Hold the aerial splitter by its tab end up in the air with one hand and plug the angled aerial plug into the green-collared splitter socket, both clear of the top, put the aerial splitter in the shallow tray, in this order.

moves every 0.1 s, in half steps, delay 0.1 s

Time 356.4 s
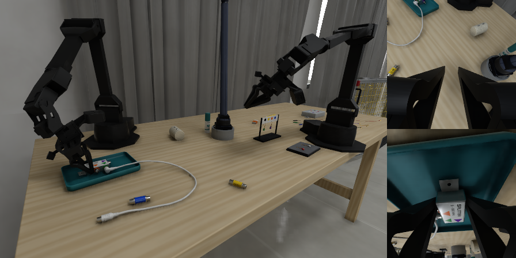C517 R430571376536589527440500580036 L544532410439578514517496598019

R500508500501502501514
R501504499500502500500
hold
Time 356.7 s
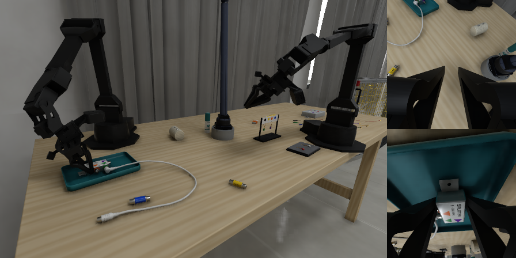C517 R430571375536589527440500580038 L544532410439578514517496598019

R499498496
R492476486496502501500
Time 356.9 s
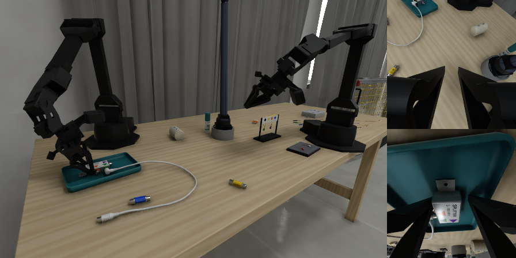C517 R430571375536589527440500580048 L544532410439578514517496598019

R484446471493502504500
R480412456491502503500
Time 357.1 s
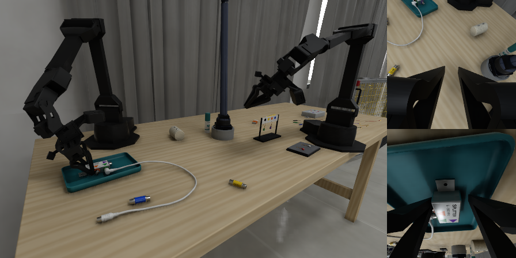C517 R430571376536589528440499580050 L544532410439578514517496598019

R483380444
R490364440
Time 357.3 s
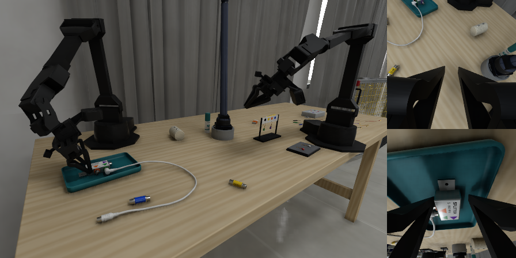C517 R429568374535589528440498580050 L544532410439578514517496598019

R497362442
R501376446493498501500
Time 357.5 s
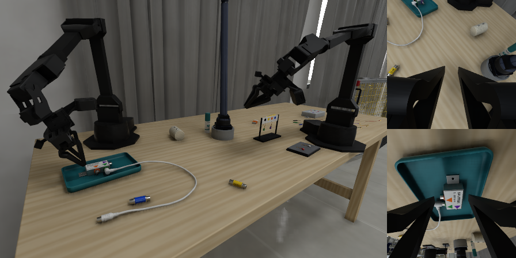C517 R428560370535589528441499580050 L544532410439578514517496598019

R504394455494498500500
R505424468
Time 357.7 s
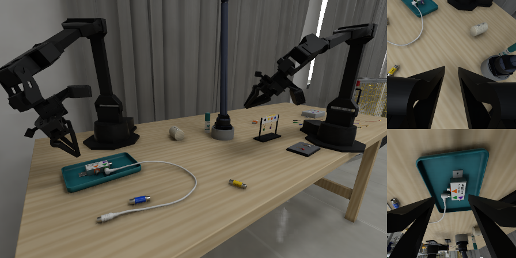C517 R428552366535589528441499581050 L544532410439578514517496598019

hold
R503470489
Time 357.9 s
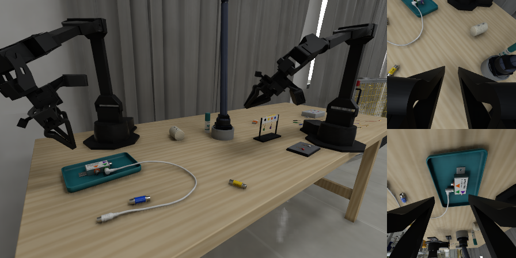C517 R428546363535589528440499580050 L544532410439578514517496598019

hold
hold
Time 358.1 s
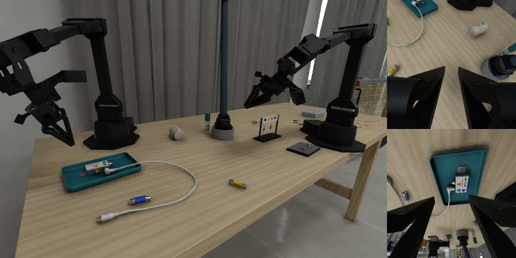C517 R428544363535589528440499580050 L544532410439578514517496598019

hold
hold
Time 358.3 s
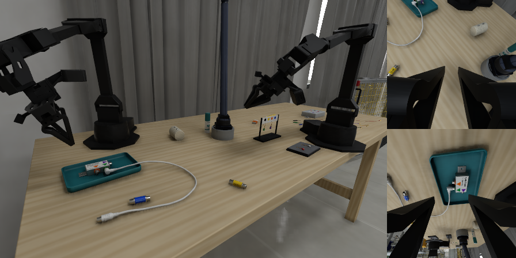C517 R428544362535589528440499580050 L544532410439578514517496598019

hold
hold
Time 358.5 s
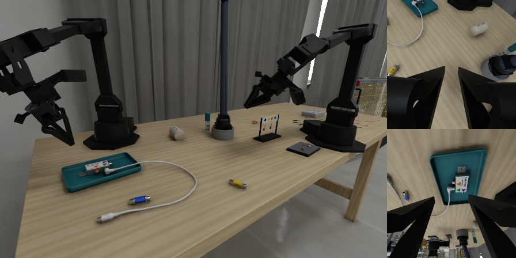C517 R428544362535589528440499580050 L544532410439578514517496598019

hold
hold
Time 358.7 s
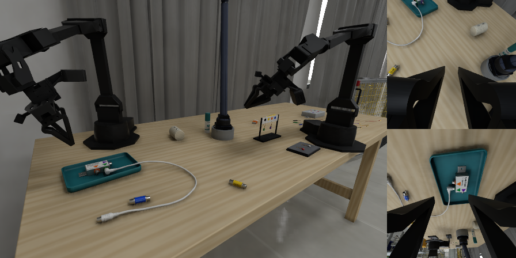C517 R428544362535589528440499580050 L544532410439578514517496598019

hold
hold
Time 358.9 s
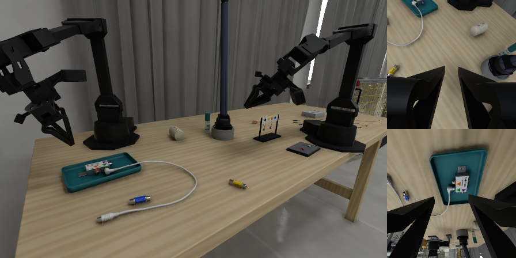C517 R428544362535589528440499580050 L544532410439578514517496598019

done
